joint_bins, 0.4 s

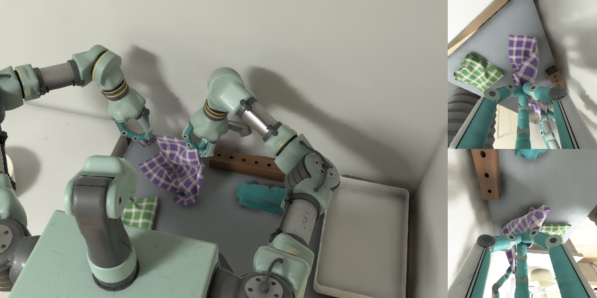R joints 73 11 -64 81 115 -114 -54, 547 29 166, -1 29 -96, -91 40 13, 0, tips 0 -9 142, 7 0 142, -8 3 142. L joints 95 41 -101 87 -95 81 16, 556 177 166, 0 -34 -94, 100 -6 3, 0, tips 0 9 144, 2 -5 142, -7 -1 143. Torso joints 385. Camera -302 -239 1205, 63 15 -76, 24 -97 0

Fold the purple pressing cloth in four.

128 129 129 129 129 128 125 24 128 128 128 128 128 128 128 128 128 129 128 128 129 128 129 128 34 128 128 128 128 128 128 128 128 128 128
